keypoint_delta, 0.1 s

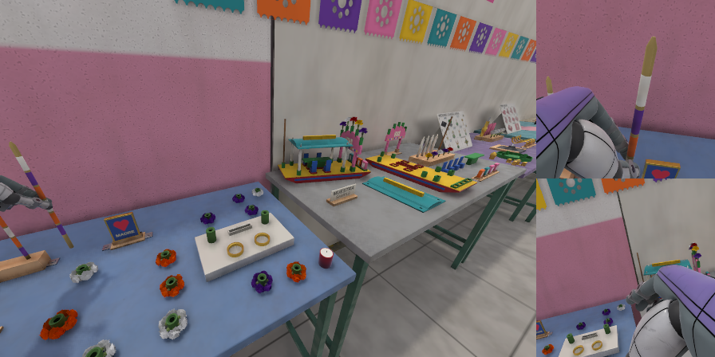R 344 39 136, -77 63 9, -5 -21 98, 96, tips 15 -12 123, 21 106 124, 4 106 125, -13 107 122. L -471 219 338, 39 77 51, 75 6 -66, 0, tips 15 -38 125, 16 -56 126, 6 -44 67, -10 -41 60. Base. Head -6 26. Camera 448, 0 43 90, 100 0 0

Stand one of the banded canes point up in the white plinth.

R500500500t500500500 L550501514507499494508499495t500494498i501507498m500500501r500500500 E500500
